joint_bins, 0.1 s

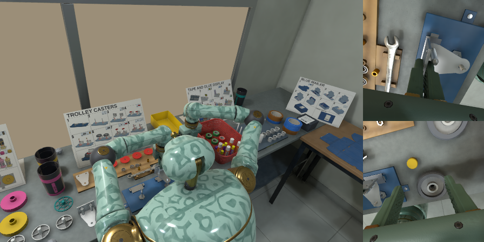R joints 143 54 -114 115 146 -107 91, 470 -254 175, 1 0 -100, -2 -100 0, 63. L joints 117 -4 -96 84 134 -103 29, 464 -93 93, 0 1 -100, -100 1 0, 4. Torso joints 190. Base. Camera -184 315 926, 64 -50 -58, -55 -83 10

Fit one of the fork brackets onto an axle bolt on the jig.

128 128 128 128 128 128 128 147 128 128 128 128 128 128 129 0 128 128 128 128
